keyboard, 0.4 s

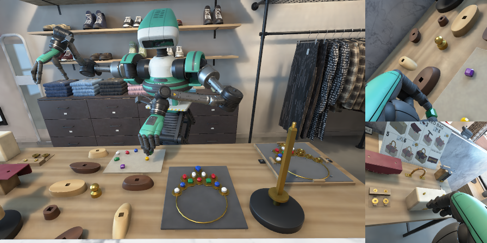R -614 110 844, 0 100 0, -61 0 -79, 96, tips 15 -12 123, 21 106 124, 4 106 125, -13 107 122, -28 104 102. L -137 351 576, -1 100 0, 38 1 93, 4, tips 15 -32 125, 16 -59 126, 6 -44 65, -10 -42 57, -22 -41 52. Base. Camera 421, -1 38 93, 100 3 0

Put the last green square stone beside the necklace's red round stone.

L> d87 w5 q3 x4
